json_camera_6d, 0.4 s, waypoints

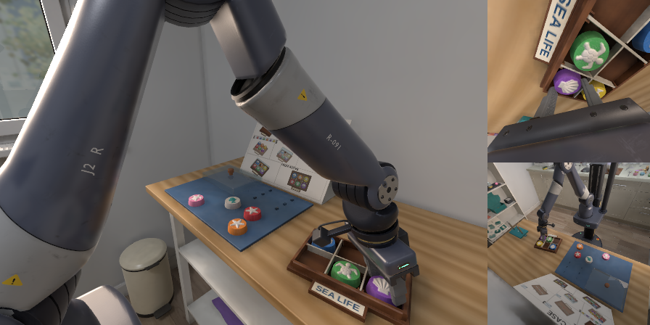R 260 221 408, 37 86 35, -14 -32 94, 49. Base. Camera 388, -3 -94 -33
{"arm": {"position": [0.260, 0.221, 0.408], "rotation": [-0.918, 0.396, 0.000, -0.140, -0.325, 0.935], "gripper": 0.049}, "base": [0.000, 0.000, 0.000]}

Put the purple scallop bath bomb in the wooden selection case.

{"arm": {"position": [0.260, 0.221, 0.408], "rotation": [-0.919, 0.395, -0.001, -0.140, -0.325, 0.935], "gripper": 0.059}, "base": [0.000, 0.000, 0.000]}
